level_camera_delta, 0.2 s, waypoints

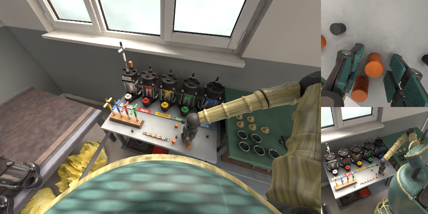R 192 790 364, 0 100 -1, 97 0 23, 44. Base. Camera 823, 0 77 64, 100 0 0

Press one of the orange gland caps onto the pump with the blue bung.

R499500499500500500472
